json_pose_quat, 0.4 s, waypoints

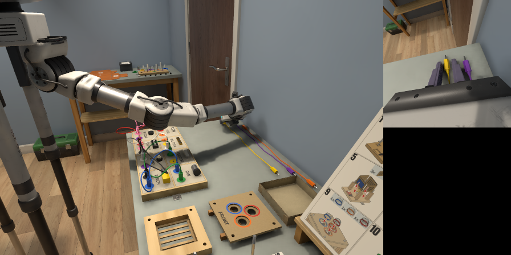R 899 110 815, -1 78 -62, 100 1 -1, 23. Base. Camera 455 -869 1285, 25 87 -43, 96 -28 -3
{"arm": {"position": [0.899, 0.110, 0.815], "rotation": [0.312, -0.635, -0.638, -0.302], "gripper": 0.023}, "base": [0.000, 0.000, 0.000]}

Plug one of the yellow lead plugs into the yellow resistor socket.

{"arm": {"position": [0.898, 0.110, 0.815], "rotation": [0.312, -0.636, -0.638, -0.301], "gripper": 0.000}}
